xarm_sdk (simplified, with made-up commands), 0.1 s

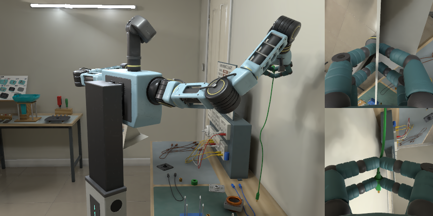R 381 -490 609, 48 45 -75, -68 73 0, 0, tips 19 -5 110, 19 7 109, -19 9 109, -19 -10 109. L 247 518 360, -25 0 -97, 97 0 -25, 0, tips 19 4 129, 19 -9 129, -19 -9 130, -19 3 129. Base. Camera -635 -1130 713, 59 78 -21, 80 -60 1
right.set_servo_cartesian([380.6, -490.5, 609.3, 179.9, 41.0, -137.1])
right.set_gripper_position(0)
right.move_thumb(18.6, -4.8, 109.6)
right.move_index(18.6, 7.0, 109.3)
right.move_middle(-18.6, 8.9, 108.7)
right.move_ring(-18.6, -10.2, 108.6)
left.set_servo_cartesian([247.1, 518.2, 360.2, -165.4, 0.2, 89.8])
left.set_gripper_position(0)
left.move_thumb(18.6, 4.0, 129.0)
left.move_index(18.6, -8.5, 129.0)
left.move_middle(-18.6, -9.4, 129.6)
left.move_ring(-18.6, 2.7, 129.4)
base.move(0.0, 0.0, 0.0)

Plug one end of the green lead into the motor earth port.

right.set_servo_cartesian([380.3, -490.7, 609.4, 179.9, 41.0, -137.1])
right.move_thumb(18.6, 2.0, 104.1)
right.move_index(18.6, -2.8, 102.2)
right.move_middle(-18.6, 0.7, 102.8)
right.move_ring(-18.6, -1.9, 102.9)
left.set_servo_cartesian([247.0, 518.3, 361.0, -165.4, 0.0, 89.8])
left.move_thumb(19.0, -14.0, 118.0)
left.move_index(19.6, 23.5, 105.0)
left.move_middle(-17.6, 28.6, 96.7)
left.move_ring(-18.6, -31.3, 101.5)
base.move(0.0, -0.1, 0.0)
